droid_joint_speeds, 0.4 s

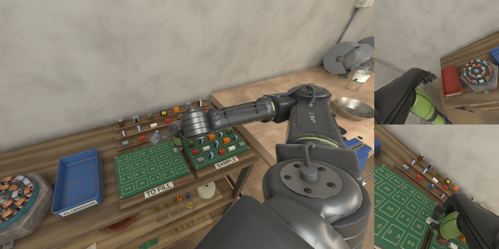R joints 65 74 -78 137 39 -81 84, 396 -285 77, 1 0 -100, 95 -30 1, 1, tips 15 34 124, 16 55 125, 6 44 63, -10 41 57, -21 40 51. L joints -10 118 26 105 104 -62 29, 461 371 330, 0 0 -100, -100 0 0, 96, tips 15 12 123, 21 -106 124, 4 -106 125, -13 -107 122, -28 -104 102. Torso joints 439. Base. Head -42 43. Camera 83 -55 551, 54 -48 -69, -66 -75 0

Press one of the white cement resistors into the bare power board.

[-0.12, -0.51, -0.25, 0.18, -0.38, -0.48, 0.49, 1.00, 0.000, 0.000, 0.000, 0.000, 0.000, 0.000, 0.000, 0.000, 0.000, -0.001, 0.003, -0.002, -0.001, 0.003, 0.000, 0.00, 0.00, 0.00, 0.00, 0.00, 0.00, 0.00, 0.00, 0.000, 0.000, 0.000, 0.000, 0.000, 0.000, 0.000, 0.000, 0.000, 0.000, 0.000, 0.000, 0.000, 0.000, 0.000, 0.000, 0.000, 0.000, 0.000, 0.00, 0.00]
